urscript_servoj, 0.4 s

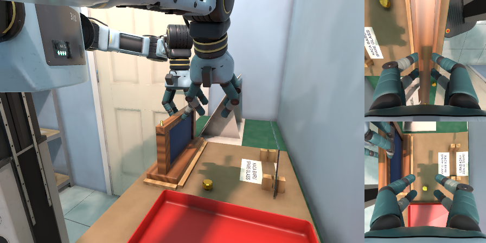R joints 78 56 -76 113 -88 67 -103, 482 -112 231, 18 46 -87, 93 -38 -1, 36, tips 19 -26 131, 19 26 131, -19 26 131, -19 -26 131. L joints 79 26 -84 107 -99 94 -122, 408 38 173, 0 0 -100, -93 38 0, 17, tips 19 16 131, 19 -17 131, -19 -17 131, -19 16 130. Torso joints 756. Base. Camera 387 -546 328, 4 95 -29, 100 -5 -1
servoj([1.3647, 0.9765, -1.3346, 1.9646, -1.5326, 1.1656, -1.8045]) # right
rq_move(172) # right
set_thumb([0.019, -0.026, 0.131]) # right
set_index([0.019, 0.026, 0.131]) # right
set_middle([-0.019, 0.026, 0.131]) # right
set_ring([-0.019, -0.026, 0.131]) # right
servoj([1.3813, 0.4625, -1.4659, 1.8699, -1.7288, 1.6373, -2.1344]) # left
rq_move(216) # left
set_thumb([0.019, 0.016, 0.131]) # left
set_index([0.019, -0.017, 0.131]) # left
set_middle([-0.019, -0.017, 0.131]) # left
set_ring([-0.019, 0.016, 0.130]) # left
set_torso([0.756])
set_base([0.000, 0.000, 0.0000])

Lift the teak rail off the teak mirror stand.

servoj([1.3645, 0.9774, -1.3345, 1.9656, -1.5325, 1.1653, -1.8043]) # right
rq_move(171) # right
set_thumb([0.019, -0.027, 0.131]) # right
set_index([0.019, 0.027, 0.131]) # right
set_ring([-0.019, -0.025, 0.131]) # right
servoj([1.4299, 0.4591, -1.4197, 1.8760, -1.6674, 1.6907, -2.1249]) # left
rq_move(250) # left
set_thumb([0.019, -0.010, 0.117]) # left
set_index([0.019, 0.021, 0.108]) # left
set_middle([-0.019, 0.020, 0.109]) # left
set_ring([-0.019, -0.019, 0.109]) # left
set_base([0.000, 0.000, 0.0003])
